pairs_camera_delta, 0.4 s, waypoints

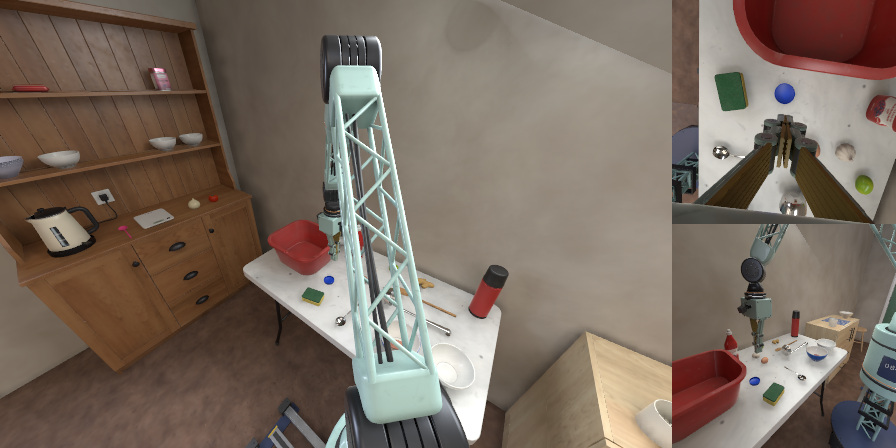R -8 155 1085, 0 85 53, 61 -42 67, 0. Base. Camera 1633, 0 -85 -53

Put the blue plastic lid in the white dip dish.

position x=+0 y=+0 z=-1 rotation rx=+0.2 ry=-0.1 rz=+0.2 grip=+1 | base forward=+32 left=+0 turn_left=+0.0
